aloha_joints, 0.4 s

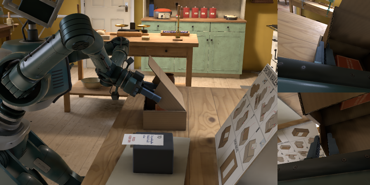R joints 131 28 -128 130 -136 72 121, 498 -117 122, 88 -4 -48, 7 100 4, 20. L joints 95 31 -108 130 6 -98 109, 504 92 104, 98 4 -18, 4 -100 4, 2. Torso joints 248. Base. Camera 478 -1391 500, -3 96 -27, 100 4 1
[1.662, 0.545, -1.892, 2.269, 0.113, -1.707, 1.902, 0.02, 2.286, 0.494, -2.230, 2.276, -2.375, 1.260, 2.110, 0.18, 0.248, 0.000, 0.000, 0.000]

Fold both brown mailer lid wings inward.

[1.660, 0.540, -1.896, 2.265, 0.104, -1.715, 1.903, 0.00, 2.523, 0.669, -2.196, 2.190, -1.654, 1.079, 1.342, 0.22, 0.248, 0.000, 0.000, 0.000]
